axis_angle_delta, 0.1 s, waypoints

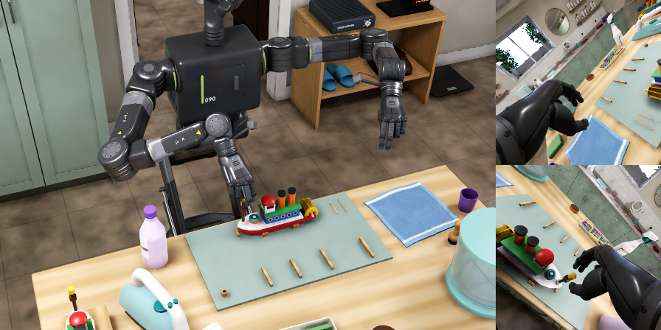R 483 -81 152, 4 0 -100, 98 18 4, 29, tips 15 25 125, 24 69 126, 6 69 126, -10 40 65, -21 39 59. L 503 355 243, 31 -16 -94, -84 41 -34, 34, tips 15 -22 125, 24 -71 125, 6 -72 125, -10 -41 66, -22 -39 60. Base. Camera 1788 -595 1429, -71 29 -64, 37 93 1

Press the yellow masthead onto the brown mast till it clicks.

right position: 0.2 -2.4 2.3; rotation: -0.31 0.78 -0.55 0.9; gripper: 3.4; thumb: 0.0 -0.2 0.0; index: 0.0 0.2 0.0; middle: 0.0 0.2 0.0; ring: 0.0 0.1 0.1; little: 0.1 0.0 0.0
left position: 0.0 0.0 0.0; gripper: 3.6; index: 0.0 -0.1 0.0; middle: 0.0 0.0 0.1; ring: 0.0 0.0 -0.1; little: 0.0 0.0 0.0
base: 0.0 0.0 0.0
